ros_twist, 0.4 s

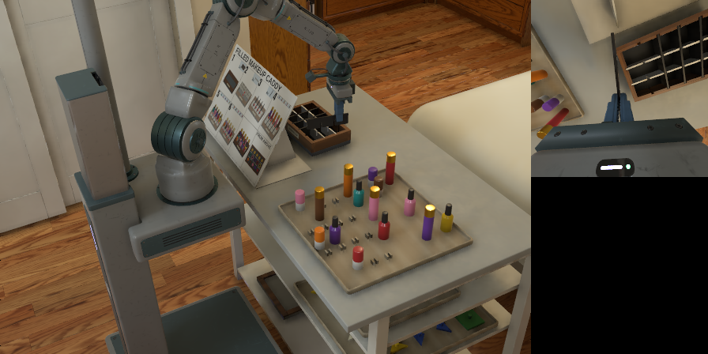R 590 121 133, -1 0 -100, 25 97 0, 3. Camera -312 -1344 1161, 33 74 -59, 90 -44 -5

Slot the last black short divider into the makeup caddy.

twist: {linear: {x: 0.048, y: 0.146, z: -0.070}, angular: {x: 0.00, y: 0.01, z: 0.55}}
gripper: {position: 0.000}
